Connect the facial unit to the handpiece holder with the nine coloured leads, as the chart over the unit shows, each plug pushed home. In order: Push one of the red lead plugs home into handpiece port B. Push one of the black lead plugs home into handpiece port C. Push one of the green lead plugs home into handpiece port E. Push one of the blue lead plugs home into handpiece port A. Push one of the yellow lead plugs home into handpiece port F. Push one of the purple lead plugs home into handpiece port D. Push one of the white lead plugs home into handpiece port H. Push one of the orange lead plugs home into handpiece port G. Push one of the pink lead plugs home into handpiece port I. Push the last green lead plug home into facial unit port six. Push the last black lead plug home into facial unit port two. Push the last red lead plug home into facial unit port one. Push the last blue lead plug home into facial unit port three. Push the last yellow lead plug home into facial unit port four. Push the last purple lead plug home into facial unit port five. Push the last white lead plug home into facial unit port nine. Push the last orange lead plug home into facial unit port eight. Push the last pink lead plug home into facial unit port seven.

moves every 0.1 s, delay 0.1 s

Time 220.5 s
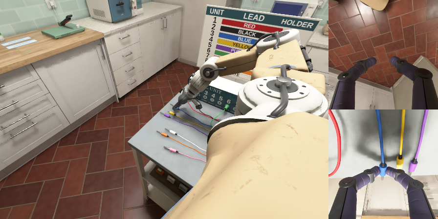C544 R518635402469589533427500432007t500487646i500511646e579541353 L395599218491600500492500400025t500521646i500480647e393508169 E445544

R507481496500518500500t500511495i500484493
R508482496500518500500t500513494i500481491
R509484495500517500500t500515493i500478489
R510484495500517500500t500517492i500476487
R512485496500518499500t500519491i500473485
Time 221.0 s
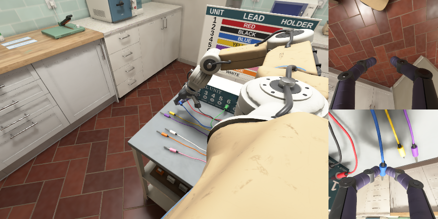C544 R523626401481589542408499460007t500487645i500511646e582540351 L395599218491600500492500400025t500521646i500480647e393508169 E445544

R514487496500518499500t500519490i500472484
R515490497500517500500t500520490i500471483
R517492497500518500500
R517495498500518499500
R517499499500518499500
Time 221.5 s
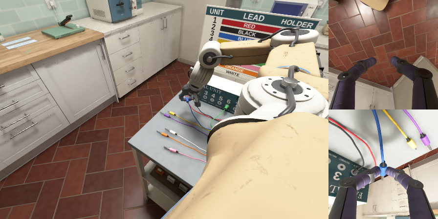C544 R531621400496589546400499493006t500488645i500511646e581540351 L395599218491600500492500400025t500521646i500480647e393508169 E445544

R517502501500518500500t500514493i500478489
R516504502500517500500t500508497i500487495
R516506503500518499500
R515508504500518500500i500486494
R513510505500518500500
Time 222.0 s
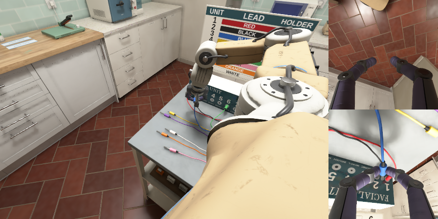C544 R541624401512589544404500527007t500487646i500511646e578540354 L395599218491600500492500400025t500521646i500480647e393508169 E445544

R511511506500518500500
R510511507500518499500
R510511509500516499500t500510496i500484493
R510511511500511500500
R510509511
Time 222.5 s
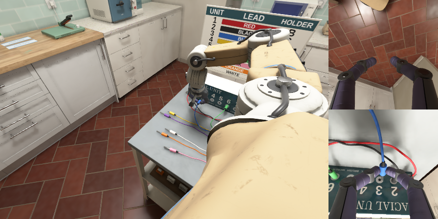C544 R547631406526589537417500556007t500487646i500511646e570543358 L395599218491600500492500400025t500521646i500480647e393508169 E445544

R506504506501501500500t500512494i500482491
R502500501t500514493i500479489
Rt500509496i500486494
hold
R501498499t500510496i500484493
R503498501500499500500t500513495i500481491
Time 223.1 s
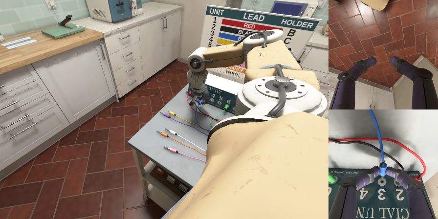C544 R549634409527589537419500558007t500487645i500511646e569543358 L395599218491600500492500400025t500521646i500480647e393508169 E445544

R504499503t500513494i500480490
R503499504
R503498503t500513494
R504498504
R505498505
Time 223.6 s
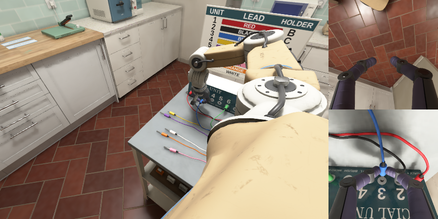C544 R551634411526589537418500557007t500488645i500511646e570543358 L395599218491600500492500400025t500521646i500480647e393508169 E445544

R505498505
R504498504
hold
hold
Rt500516492i500476487
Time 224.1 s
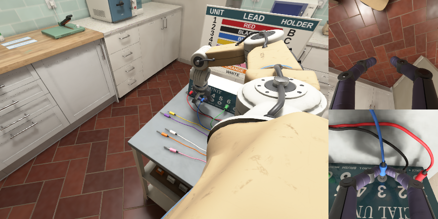C544 R553634413526589537418500557006t500488645i500511646e570543358 L395599218491600500492500400025t500521646i500480647e393508169 E445544

Rt500513494i500480490
Rt500511495i500483492
Rt500504499i500494498
Rt500499500i500501500
Rt500497500i500503500
Rt500495500i500505500
Rt500494500i500507500
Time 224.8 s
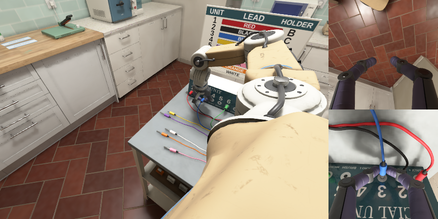C544 R553634414526589537418500557013t500484646i500514646e570543358 L395599218491600500492500400025t500521646i500480647e393508169 E445544

Rt500496500i500505500
hold
hold
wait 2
R500500498
R500502498500501500500
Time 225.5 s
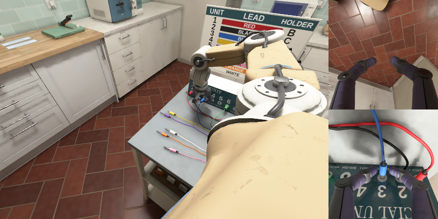C544 R553634413526589537418500557022t500480646i500519646e570543358 L395599218491600500492500400025t500521646i500480647e393508169 E445544

hold
hold
hold
Rt500504500i500496500
hold
Rt500504500i500496500
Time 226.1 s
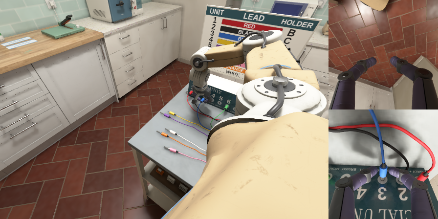C544 R553635413527589537419500558016t500483646i500516646e569543358 L395599218491600500492500400025t500521646i500480647e393508169 E445544

Rt500504500i500495500
Rt500504500
Rt500502500i500496500
Rt500510496i500485493
Rt500519490i500471484
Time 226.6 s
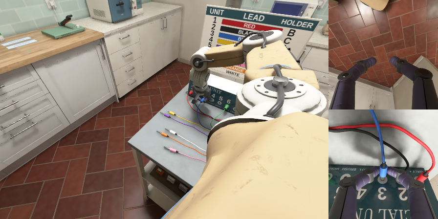C544 R553635413527589537419500558010t500486646i500513647e569543358 L395599218491600500492500400025t500521646i500480647e393508169 E445544

R503498501t500523487i500467479
R507499507t500521489i500470482
R510499511t500521489i500469482
R512498513t500522489i500467481
R511498513501500500500t500523488i500467480
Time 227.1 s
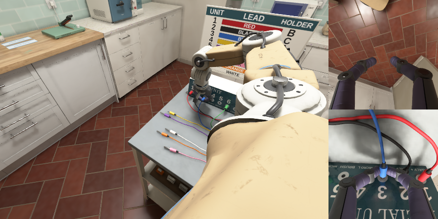C544 R555635417526589536418500558007t500488645i500512646e569544359 L395599218491600501492500400025t500521646i500480647e393508170 E445544

hold
R504499503
R502498500
R500498498
R500498497
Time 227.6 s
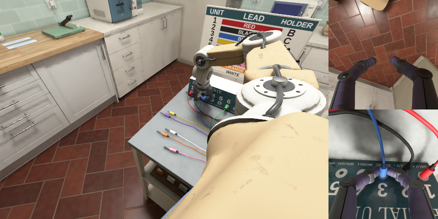C544 R556635418526589537418500558007t500488645i500512646e569544358 L395599218491600500492500400025t500521646i500480647e393508169 E445544

R500498497
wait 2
Rt500512495i500482492
R500498498t500500499i500499500
Rt500498500i500502500
R500498499t500497500i500503500
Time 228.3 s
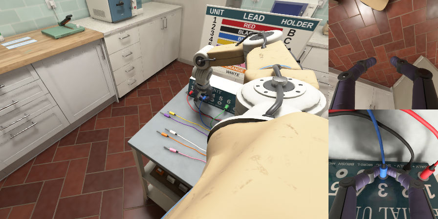C544 R556635417526589537418500558011t500486645i500514646e569543358 L395599217491600500492500400025t500521646i500480647e393508169 E445544

Rt500498500
hold
R500496498t500497500i500504500
R500487497500498500500t500496500i500504500
R498479496500496500500i500504500
R495477494500491500500t500497501
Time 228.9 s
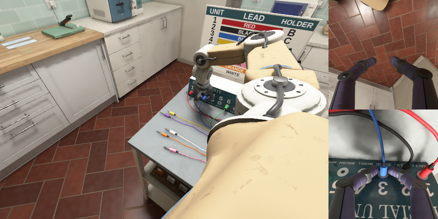C544 R555631417525589538417500556020t500481645i500518646e572542357 L395599217491600500492500400025t500521646i500480647e393508169 E445544

R493481492500485500500
R489485490500483500500
R486489489500482500500
R485492489500482500500
R484494489500482500500
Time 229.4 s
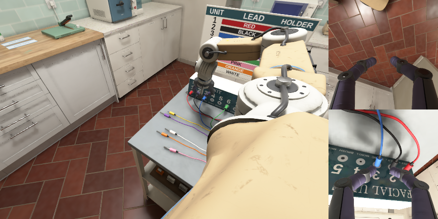C544 R549624413514589543405500530024t500479646i500520646e580540352 L395599218491600500492500400025t500521646i500480647e393508169 E445544

R484495488500482500500
R484496488500482501500
R483497489500482501500
R483498490500483500500
R483499490500483500500
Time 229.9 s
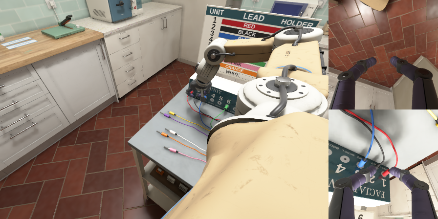C544 R539622407499589546400500496024t500479646i500520646e584538350 L395599218491600500492500400025t500521646i500480647e393508169 E445544

R483500490500482501500
R484500490500482501500
R484500490500482500500
R483501490500482500500
R482502490500482500500
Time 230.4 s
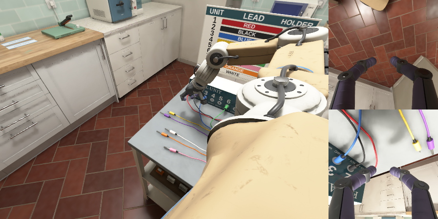C544 R530623403484589542407501463024t500479646i500520646e585538349 L395599218491600500492500400025t500521646i500480647e393508169 E445544

R483502491500483500500
R483502491500482501500
R484504492500482501500
R484505492500482500500
R484507492500482500500
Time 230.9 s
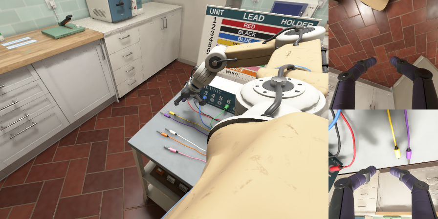C544 R520626398470589534425500434024t500479646i500520646e583539350 L395599218491600500492500400025t500521646i500480647e393508169 E445544

R486509493500483500500
R490511494500487500500
R494510496500493501500
R498505497500497501500
hold
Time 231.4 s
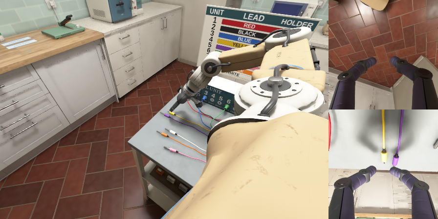C544 R514632395463589526442500418024t500479646i500520646e580540352 L395599218491600500492500400025t500521646i500480647e393508169 E445544

R500498499
R500498499
R500500499t500501500
R499509501500497500500t500505499i500494499
R497517503500495500500t500501500i500500501
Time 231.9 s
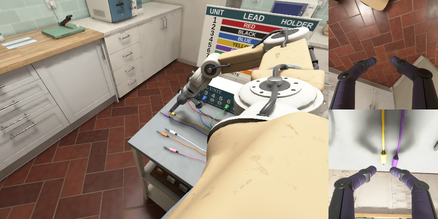C544 R513634396462589525444500417022t500480646i500519646e579541353 L395599218491600500492500400025t500521646i500480647e393508169 E445544

R498516502t500505498i500493498
R499511499t500499500i500501500
R501507498i500501500
R500505498i500503501
R500505498
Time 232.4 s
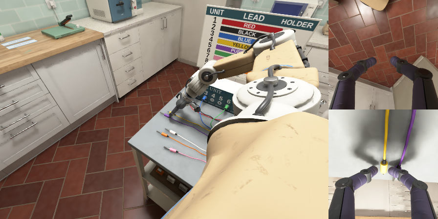C544 R513641396461589524446500416020t500481646i500518646e576543355 L395599218491600500492500400025t500521646i500480647e393508169 E445544

R500505499
hold
R501501499
Rt500499501
Ri500501501
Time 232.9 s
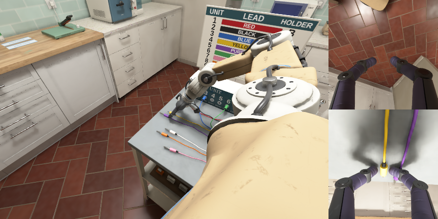C544 R513642397461589525446500416020t500482645i500518646e575544355 L395599218491600500492500400025t500521646i500480647e393508169 E445544

Rt500503501i500496501
Rt500504501
Rt500504500i500495500
Rt500506500i500494500
Rt500506500i500494500
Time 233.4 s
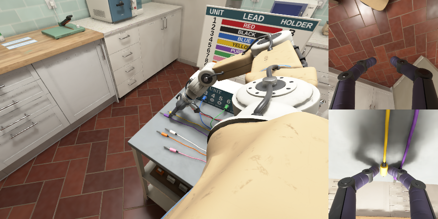C544 R513642397461589525446500416012t500485646i500514647e575543355 L395599218491600500492500400025t500521646i500480647e393508169 E445544

Ri500495500
Rt500504498i500493497
Rt500512494i500481491
Rt500520489i500472484
Rt500521489i500471483
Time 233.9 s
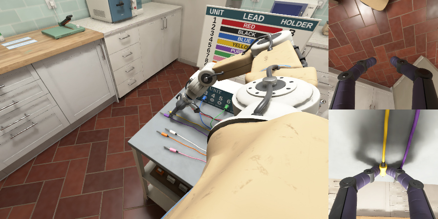C544 R513642397461589525446500416007t500488646i500511646e575544355 L395599218491600500492500400025t500521646i500480647e393508169 E445544

R500500497i500471483
R501494497499502500500
R502487497499505500500i500471484
R503480497500511500500t500518491i500474486
R505477495500516500500t500512495i500483492
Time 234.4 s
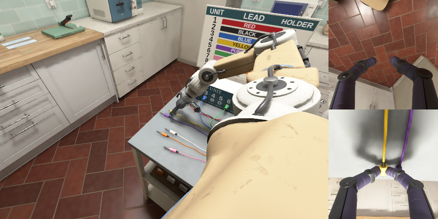C544 R513638396464589527439500421006t500488645i500511646e578542354 L395599218491600500492500400025t500521646i500480647e393508169 E445544

R508476495500518500500t500509497i500487495
R511477495500519499500t500511496i500484493
R513480496500518499500t500514494i500480491
R516482497500518500500t500516492i500477488e509499494
R518485497500519500500t500518491i500474486e508500495
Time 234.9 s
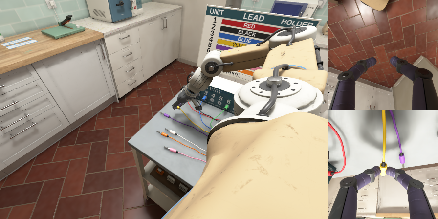C544 R520626395476589538416500446007t500488646i500511646e583538350 L395599218491600500492500400025t500521646i500480647e393508169 E445544

R519486497500519500500t500519490i500472484e505500495
R519488498500518500500t500520490i500470483
R521491498500519499500t500517491i500474486
R522493500500519499500t500519490i500472484
R522495500500519500500t500520490i500471483
